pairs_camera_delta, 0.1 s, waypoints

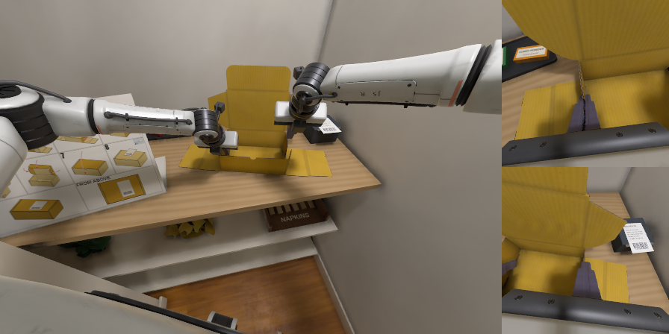R 137 -114 588, 6 19 98, 100 6 -7, 0. L -98 -63 666, 5 16 99, 100 6 -6, 3. Base. Head 13 45. Camera 1296, 0 -71 -71

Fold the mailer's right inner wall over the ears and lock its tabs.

R: position x=+75 y=+17 z=+14 rotation rx=+5.7 ry=+1.3 rz=+0.2 grip=+1 | L: position x=-1 y=+7 z=+6 rotation rx=-1.3 ry=+0.1 rz=+0.3 grip=-3 | base forward=+0 left=+0 turn_left=+0.0 | head pan=-0.3 tilt=-0.1
